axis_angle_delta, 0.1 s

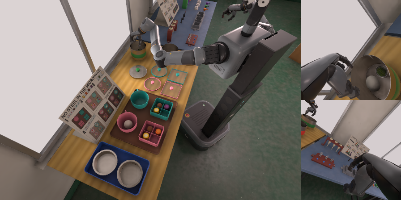R 468 -419 236, 24 8 -97, 91 34 25, 26, tips 17 17 123, 26 76 125, 6 43 74, -13 41 66. L 700 380 147, -12 22 -97, -87 -49 -1, 39, tips 16 -8 124, 27 -85 125, 6 -43 75, -13 -40 66. Base. Camera -352 895 1026, 47 -29 -83, -54 -84 -1

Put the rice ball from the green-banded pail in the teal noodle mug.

right position: 0.0 0.0 0.0; gripper: 2.6; thumb: 0.0 0.0 0.0; index: 0.0 0.0 0.0; middle: 0.0 0.0 0.0; ring: 0.0 0.0 0.0
left position: -0.2 -0.1 -0.4; rotation: 0.36 0.59 -0.72 0.3; gripper: 4.0; thumb: 0.0 0.0 0.0; index: 0.0 0.0 0.0; middle: 0.0 0.0 -0.1; ring: 0.0 0.0 -0.1
base: 0.0 0.0 0.0
